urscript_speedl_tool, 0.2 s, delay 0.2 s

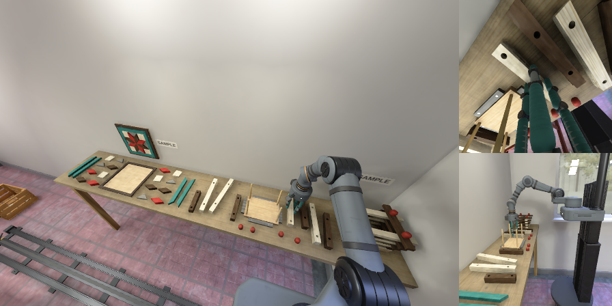R 376 834 497, 0 100 0, 96 0 -29, 41. Base. Camera 869, 0 64 77, 100 0 0

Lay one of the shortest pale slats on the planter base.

speedl(in_tool([0.000, 0.001, -0.040, 0.00, 0.00, 0.00]), a=5)
rq_move(193)
set_base([0.000, 0.000, 0.00])
